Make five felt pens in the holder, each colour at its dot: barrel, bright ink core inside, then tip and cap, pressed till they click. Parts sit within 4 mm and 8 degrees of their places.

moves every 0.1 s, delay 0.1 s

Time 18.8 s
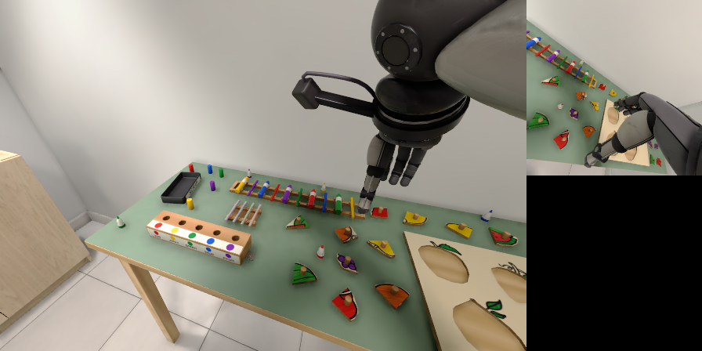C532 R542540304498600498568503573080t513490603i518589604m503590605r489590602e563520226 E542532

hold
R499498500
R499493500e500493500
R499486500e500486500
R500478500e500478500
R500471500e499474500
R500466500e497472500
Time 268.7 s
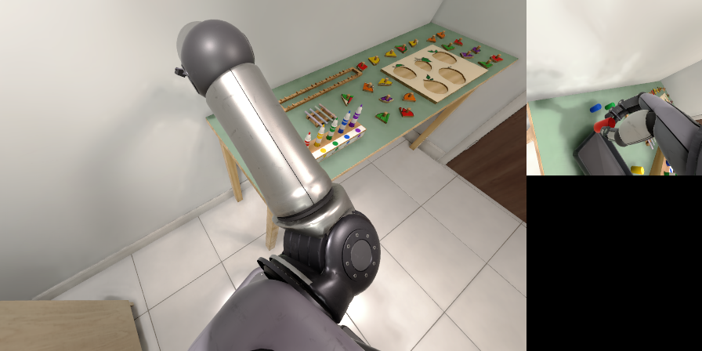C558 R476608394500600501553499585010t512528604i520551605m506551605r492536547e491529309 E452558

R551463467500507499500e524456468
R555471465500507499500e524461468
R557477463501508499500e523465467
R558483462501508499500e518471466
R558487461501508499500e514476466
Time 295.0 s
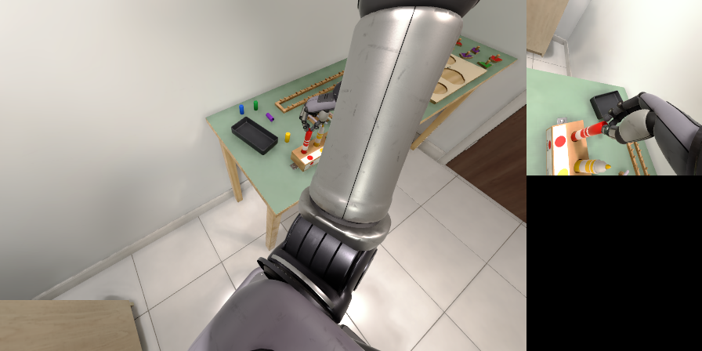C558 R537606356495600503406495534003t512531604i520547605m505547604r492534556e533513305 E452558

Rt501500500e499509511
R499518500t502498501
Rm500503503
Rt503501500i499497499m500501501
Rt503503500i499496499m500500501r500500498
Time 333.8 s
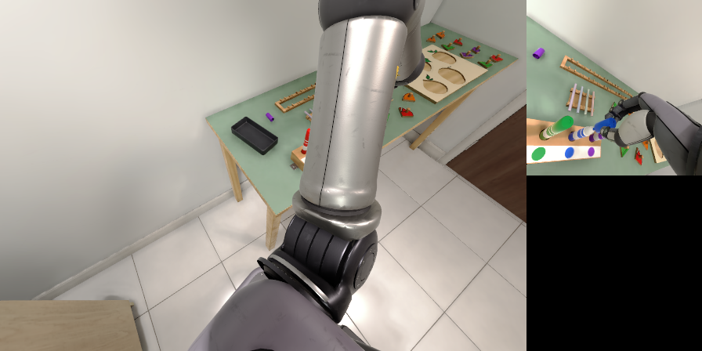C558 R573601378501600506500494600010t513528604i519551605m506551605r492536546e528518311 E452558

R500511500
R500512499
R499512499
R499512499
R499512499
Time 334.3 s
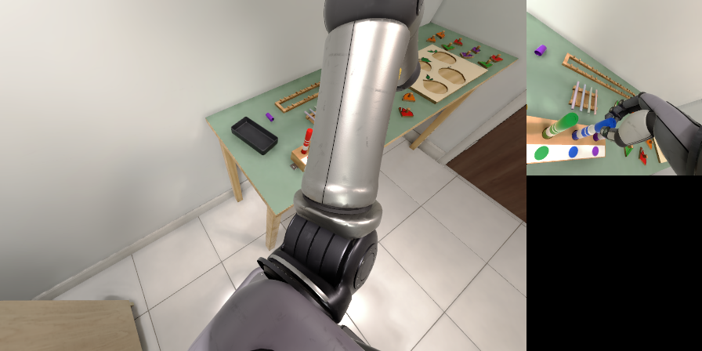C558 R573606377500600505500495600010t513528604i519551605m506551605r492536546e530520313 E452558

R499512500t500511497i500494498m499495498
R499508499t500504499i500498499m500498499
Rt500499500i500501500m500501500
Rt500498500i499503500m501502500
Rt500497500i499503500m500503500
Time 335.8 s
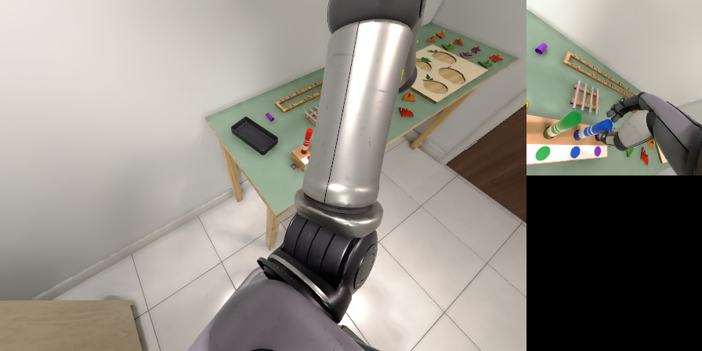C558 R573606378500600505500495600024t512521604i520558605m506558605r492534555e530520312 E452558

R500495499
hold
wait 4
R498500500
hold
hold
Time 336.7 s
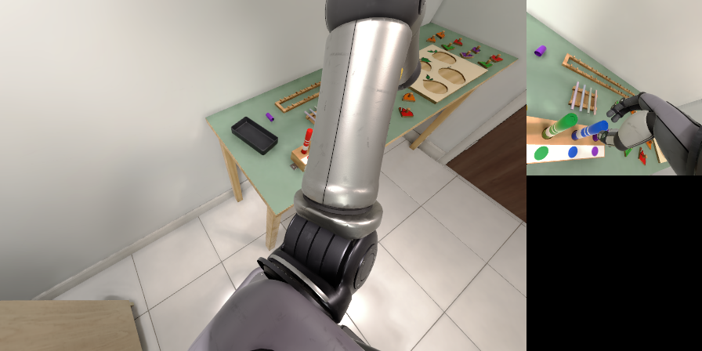C558 R573605378500600505500495600024t512521604i520558605m506558605r492534555e530519312 E452558

hold
hold
R500498500t501505500i500498500m500498500
Rt502519494i499491498m499491497r500500499
Rt500505500i500496500m500496500r500500501
Rt500501501i501497501m500497501
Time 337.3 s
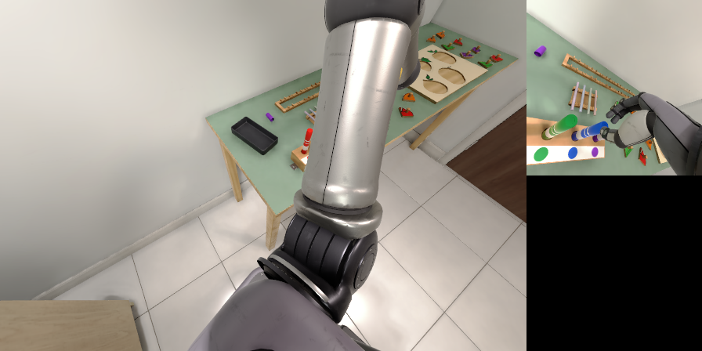C558 R573605378500600505500495600007t513532602i519552604m505552604r492534555e530519312 E452558

R500499499i501498501m500498502r500500501
Rt500501501i500496500m500496501
Rt500503500i500495500m500495500
Rt502521491i498489496m500490495r500500498
Rt500502500i500498500m500498500r500500499
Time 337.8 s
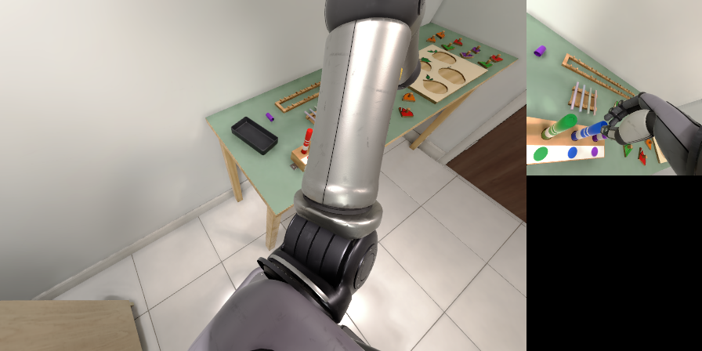C558 R573605378500600505500495600000t513535603i519546605m505546604r492534555e530519312 E452558

Rt501513495i499494497m499493497r500500499
R499502499t500503499i500497499m500498499r500500497
R499505499t499494502i500502501m500502501r500500501
R499509499
R499511500e504506505
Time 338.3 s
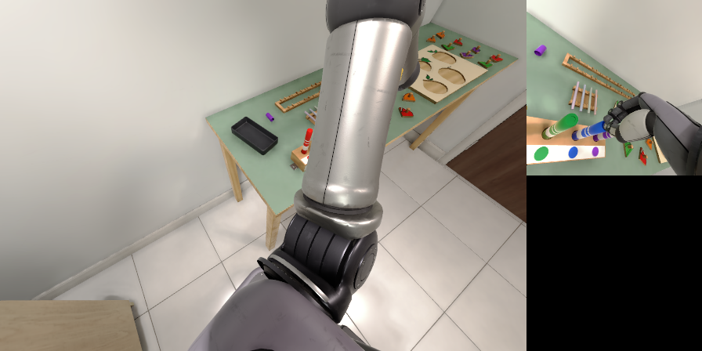C558 R573605378500600505500495600000t513537603i520547605m505545604r492534555e531520312 E452558

R499516499t500494502m500502501e505507506
R500519500t500493502e506508507
R500519500t499491503m501503502
Rt499490503
R500519500498500501500t499488504
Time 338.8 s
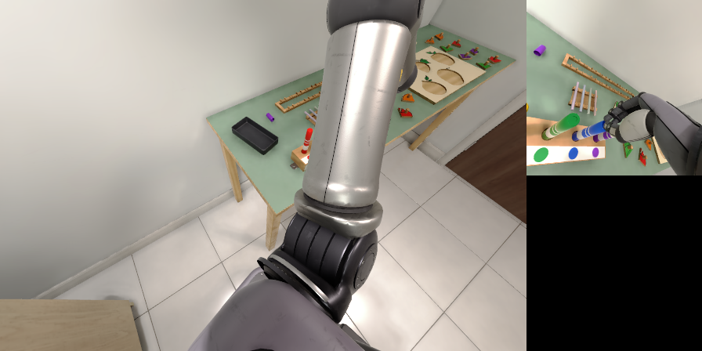C558 R573606379500600507500493600000t513537602i519547605m505546604r492534555e532521315 E452558

Rt499487504
Rt499486504i501500500
Rt499485504m500503503
Rt498483504
Rt498482504m500504503
Rt498482504
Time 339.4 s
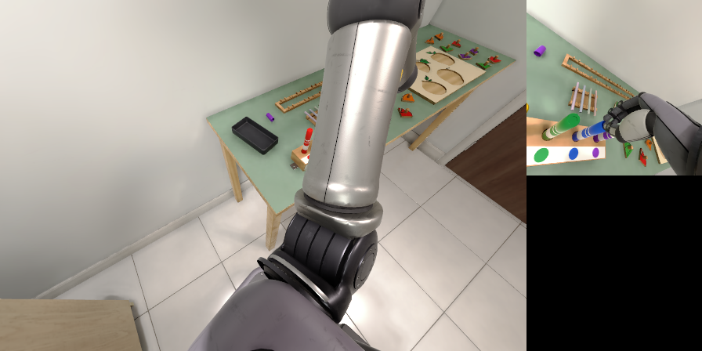C558 R573606379500600507500493600000t513536603i520547605m505545604r492534555e532521315 E452558

R501513500t498481504m500505503
R501503500t498480505m500506504
R501494501t498479505
R501486501t499480504
R500479500t499487501m500498499
R499471498t500503499m500497498
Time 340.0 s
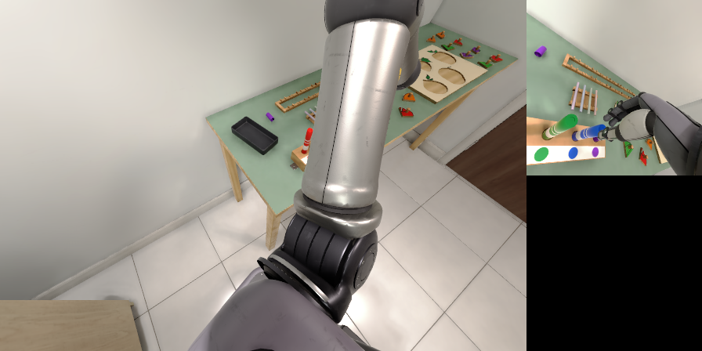C558 R573604378499600505500495600019t512517608i520547605m505551608r492534555e529519311 E452558

R498474497t501513498m500497498
Rt501514497
Rm500499499
R500498500
hold
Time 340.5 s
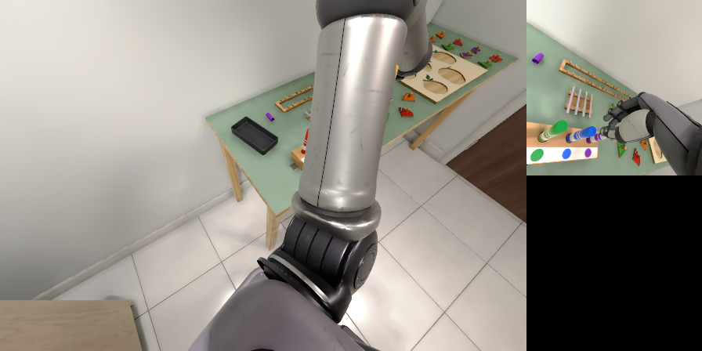C558 R573597378499600505500495600004t513530605i520547605m505547605r492534555e527517310 E452558

Rt500501500
hold
Rt500496501i500506502m500498498
Rt499483502i499520503m499490487
Rt500469501i496532501m499487471
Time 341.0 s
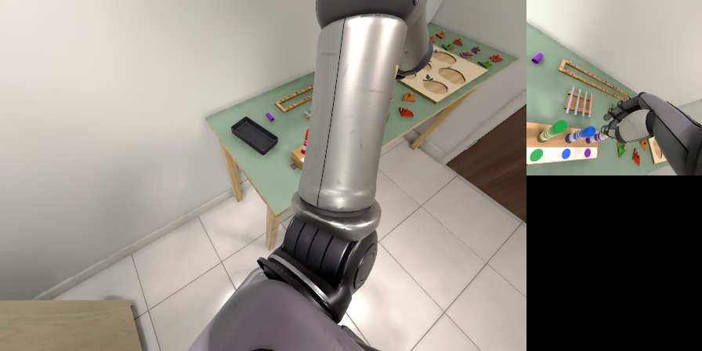C558 R573596378499600505500495600010t512526606i521555608m505543601r492534555e527517310 E452558

Rt500465498i493533497m501493464
Rt501473496i494522495m501500472
Ri496511497
hold
hold
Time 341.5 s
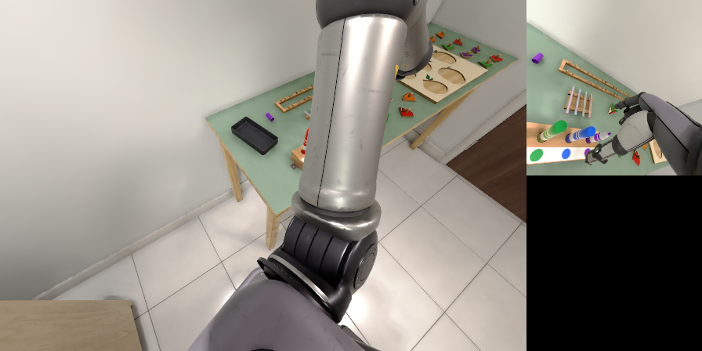C558 R573596378499600505500495600059t513490603i513588604m505536563r492534555e527517310 E452558

hold
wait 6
R498488499t500511502i500490502
R495477501500502500500t500518502i500483502e486498497
R481470508500510500500e464500497
R464471515499519499500t499512500i499489500e442507500
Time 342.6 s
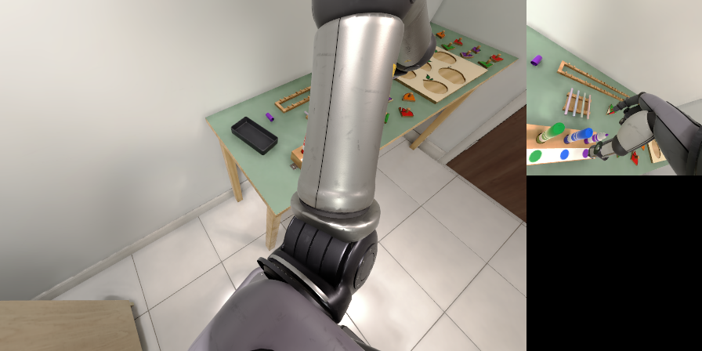C558 R571591378499600505503495600038t513504605i513574606m505536562r492534555e523517309 E452558

R448481522498526499500t499511500i499490500e427518503
R438492527498529499500t500507500i500490500e421531505
R435503528498529500500i500496500e424544507
R435510529499529500500t500503500i500496500e430554506
R436516528499528500500t500503500e440561506
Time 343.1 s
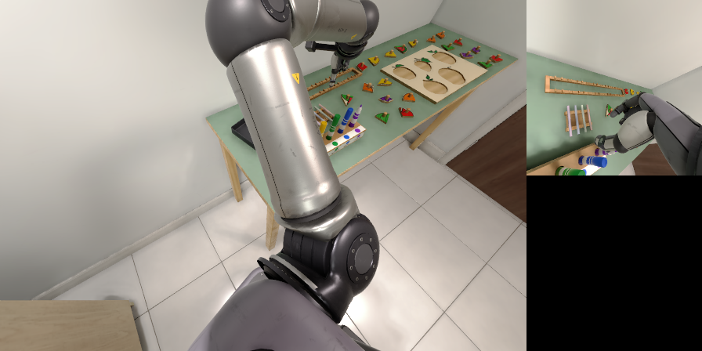C558 R549588389502600502539498592023t513514605i513564606m505536562r492534555e493529311 E452558

R437520527499528500500t500501500e452564506
R439526526499527500500t501507499i501492498m500500499r500500499e464564507
R442531525499527500500t500502500i500499500m500501500r500500501e476561508
R446538523499525500500i500501500r500500501e487558511
R451544521499524500500m500500501e497554513
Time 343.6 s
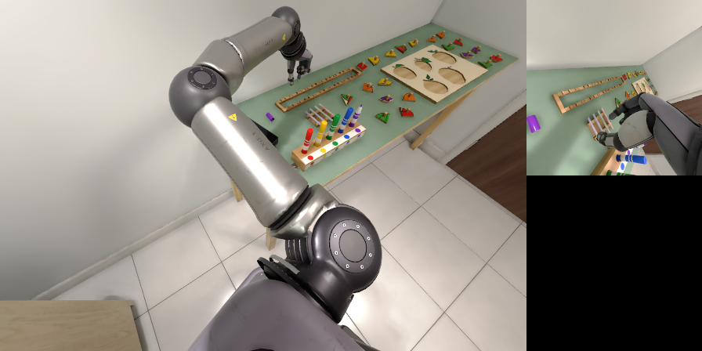C558 R525598400503600498570499571018t513518605i513560606m505537562r492534556e479554314 E452558

R458551518500522500500e504550514
R465557514500519500500r500500499e509547514
R474560510500515501500
R483558506500511501500
R491547503
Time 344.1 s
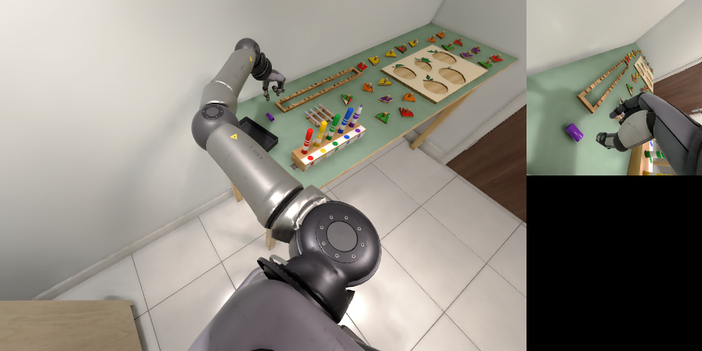C558 R511621406502600497586500552018t513517605i513561606m505536563r492534555e482573319 E452558

R496533501
R498518500
hold
hold
hold
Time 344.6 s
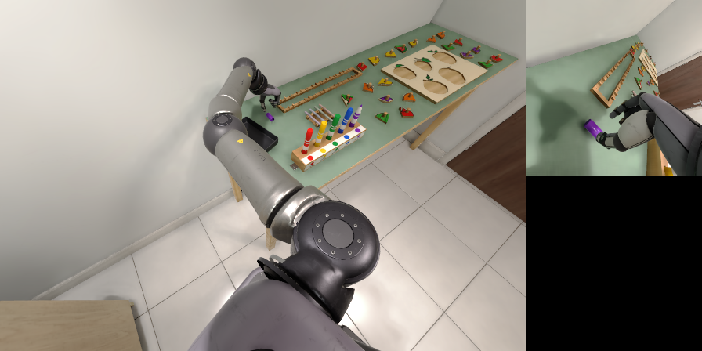C558 R510630407502600497587500550018t513517605i513561606m505536563r492534555e483577320 E452558

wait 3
R501498498
hold
R501498498
hold
hold
R499507502500498500500
R497515504500497499500t500502500i500499500
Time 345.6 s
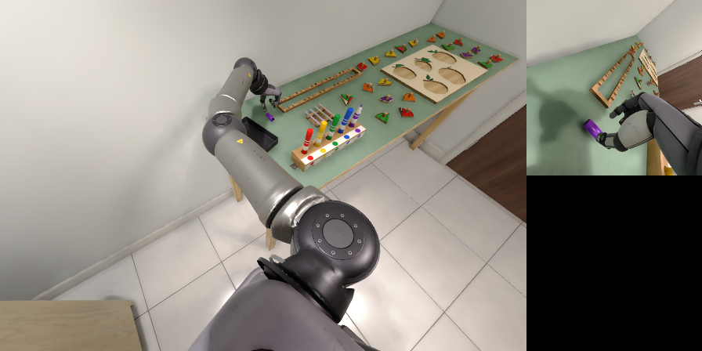C558 R510630406502600497587500550018t513517605i513561606m505536563r492534555e483577320 E452558

R497522505500496499500t500506499i500495499m500500499
R498523503t500503500i500498500
R500520501t500505499i500496499
R500517499t500499500i500501500
R500511499m500500501
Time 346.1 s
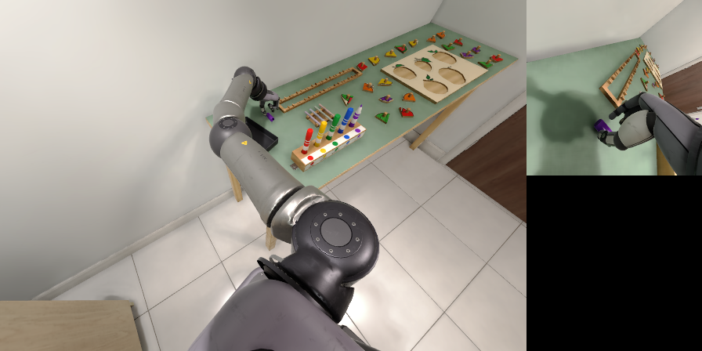C558 R509638408503600497585500553012t513522604i513557605m505536562r492534555e486582321 E452558

hold
hold
Rt500504500i500497500
Rt500505500i500496500
hold
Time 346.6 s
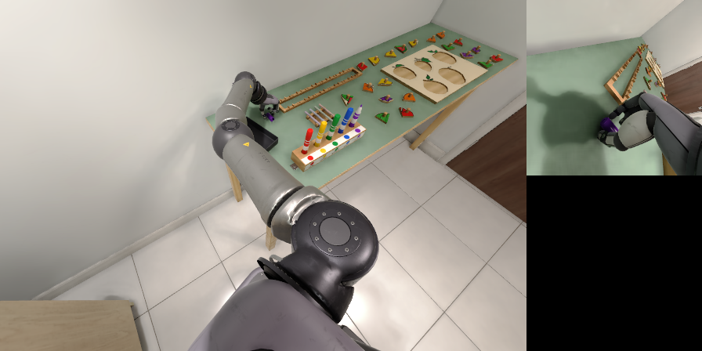C558 R509641408503600497585500553012t513522604i513557605m505536563r492534555e487583322 E452558

Rt500504500i500496500
Rt500504500i500496500
Rt500504500i500496500
Rt500502499i500498499
Rt501506498i501494498m500500498r500500498
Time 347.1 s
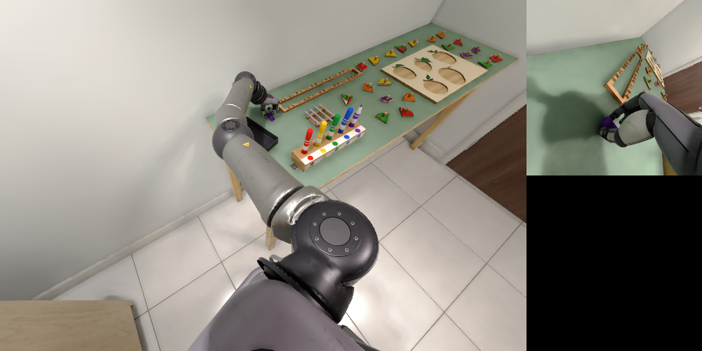C558 R509641408503600497585500553006t513526605i513554606m505536563r492534555e487583322 E452558

Rm500500497
Rt501507498i501494498r500500497
Rt500507498m500500497
Rm500500497r500500498
Rr500500498
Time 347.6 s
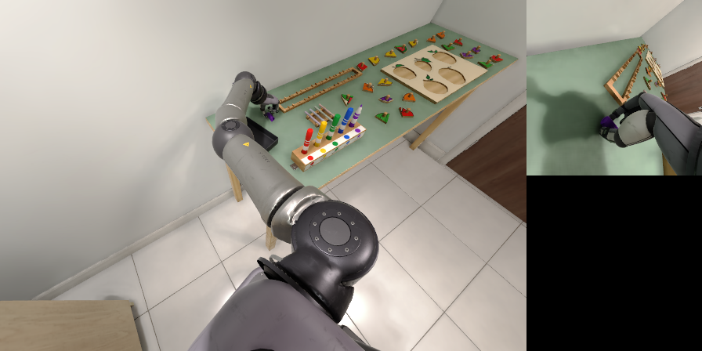C558 R509641408503600497585500553005t513527604i513553605m505537559r492534552e487583322 E452558

Rm500500497r500500498
hold
R500493499m500500498r500501498
R500483499
R501468498e492486496
